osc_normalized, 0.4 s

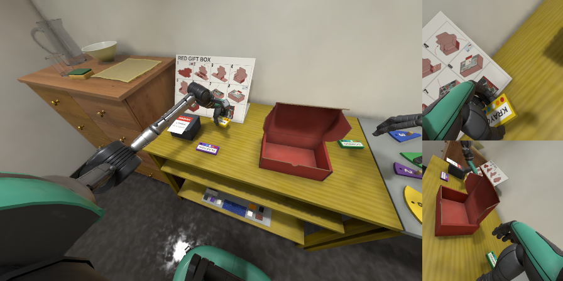R 593 -337 880, 13 16 -98, 59 78 21, 89, tips 15 -5 124, 21 99 125, 4 99 125, -12 99 122, -28 99 105. L 667 218 784, 3 0 -100, -96 26 -3, 48, tips 16 -13 124, 21 -76 125, 4 -76 125, -13 -76 122, -27 -72 109. Base. Camera 169 33 1222, 60 30 -74, 37 -92 -8

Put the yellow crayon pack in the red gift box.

[0.000, 0.000, 0.000, 0.000, 0.000, 0.000, -0.84, 0.000, 0.000, 0.000, 0.000, 0.000, 0.000, 0.000, 0.000, 0.000, 0.000, 0.000, 0.000, 0.000, 0.000, 0.000, 0.000, -0.002, 0.110, 0.000, 0.000, 0.000, 0.30, 0.000, 0.000, 0.000, 0.000, 0.000, 0.000, 0.000, 0.000, 0.000, 0.000, 0.000, 0.000, 0.000, 0.000, 0.000, 0.000, 0.000, 0.000]
